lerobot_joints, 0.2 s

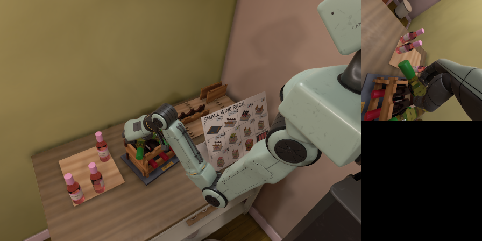R joints -33 13 127 -2 -100 -50, 526 260 241, 45 -28 -85, 35 93 -12, 39, tips 21 27 149, 31 86 150, 9 85 150, -14 52 67. Torso joints 753. Base. Camera -141 429 1012, 63 -34 -70, -42 -91 6
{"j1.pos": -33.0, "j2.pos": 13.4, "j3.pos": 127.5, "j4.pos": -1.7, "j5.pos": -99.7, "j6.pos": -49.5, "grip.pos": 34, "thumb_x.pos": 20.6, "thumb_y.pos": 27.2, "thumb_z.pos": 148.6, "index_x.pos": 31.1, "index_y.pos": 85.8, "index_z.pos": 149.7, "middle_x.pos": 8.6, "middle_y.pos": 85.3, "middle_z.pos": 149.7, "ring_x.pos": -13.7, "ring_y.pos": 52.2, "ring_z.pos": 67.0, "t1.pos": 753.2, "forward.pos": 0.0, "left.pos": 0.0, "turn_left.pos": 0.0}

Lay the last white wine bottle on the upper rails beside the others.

{"j1.pos": -30.8, "j2.pos": 15.0, "j3.pos": 125.7, "j4.pos": 2.2, "j5.pos": -101.5, "j6.pos": -58.8, "grip.pos": 21, "thumb_x.pos": 22.7, "thumb_y.pos": 60.2, "thumb_z.pos": 138.2, "index_x.pos": 28.6, "index_y.pos": 69.3, "index_z.pos": 145.7, "middle_x.pos": 7.9, "middle_y.pos": 69.2, "middle_z.pos": 144.1, "ring_x.pos": -13.7, "ring_y.pos": 52.2, "ring_z.pos": 66.9, "t1.pos": 753.4, "forward.pos": -0.1, "left.pos": 0.0, "turn_left.pos": 0.0}
